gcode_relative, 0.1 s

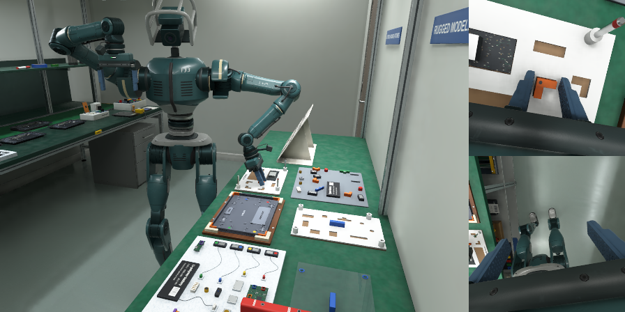R 392 -141 464, 0 0 -100, 0 -100 0, 110. L 219 412 23, 11 39 -91, 97 -24 1, 36. Base. Camera 1614 321 616, -95 -3 -32, -3 100 0

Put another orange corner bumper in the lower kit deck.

T2 G91 G1 X-0.6 Y0.8 Z8.0
